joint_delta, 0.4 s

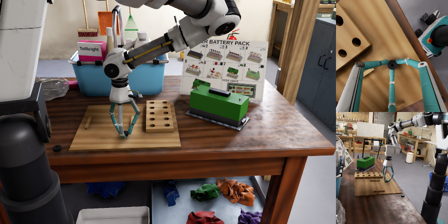R joints 54 63 -101 123 50 -66 -30, 373 -272 24, 0 0 -100, -19 98 0, 24, tips 0 -17 199, 17 10 199, -16 9 199. Torso joints 478. Base. Camera -524 -159 596, 84 -27 -47, -31 -95 0

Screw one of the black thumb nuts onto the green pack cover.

R516533504521520497464485t500513496i483490493m517489493 B500500500
